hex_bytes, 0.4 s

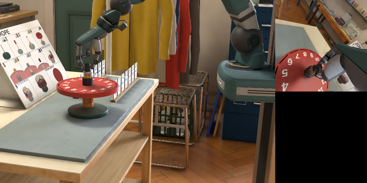R -162 360 1518, -1 100 -1, -98 -2 -22, 7, tips 15 31 124, 16 61 125, 7 44 63. Camera 541, 1 28 96, 100 -2 0

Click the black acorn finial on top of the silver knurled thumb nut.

7F77FA7F2800800800DBA7F17348287E78D082B800800800
